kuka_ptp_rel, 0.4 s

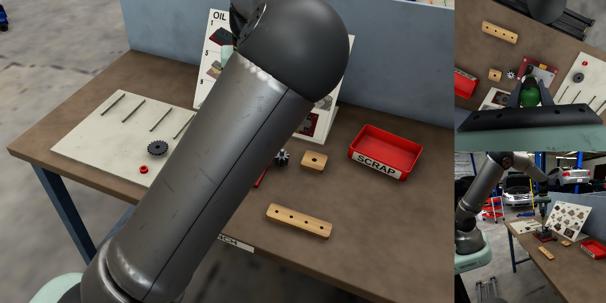R joints 40 39 64 95 -37 70 6, 562 28 249, 0 0 -100, -44 90 0, 33. Torso joints 588. Camera -47 -217 741, 64 31 -70, 43 -90 -1

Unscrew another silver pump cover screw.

PTP_REL {A1 -5.95, A2 -5.26, A3 -10.99, A4 -0.12, A5 8.06, A6 -3.47, A7 43.06}
GRIP(0.0)
